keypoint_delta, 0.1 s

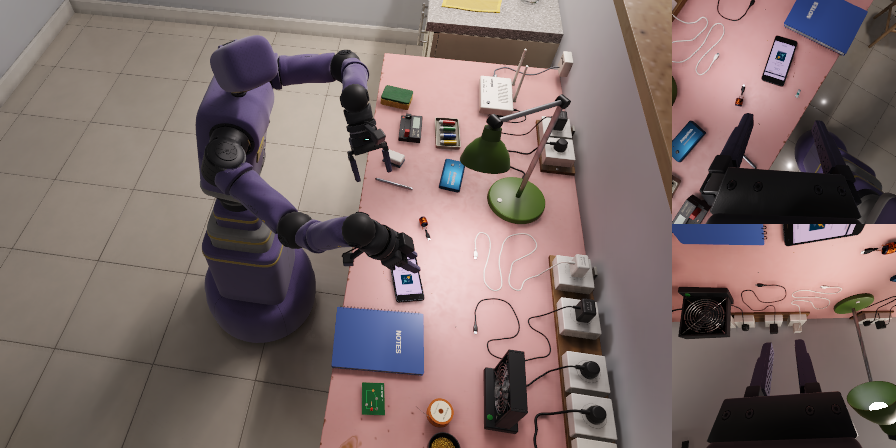R 160 917 545, 67 74 6, -9 0 100, 24. L 87 925 799, 26 78 -56, -95 10 -29, 68. Camera 1143, 0 82 57, 100 0 0

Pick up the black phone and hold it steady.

R501501500499500500499500500 L500501500501500500501500500
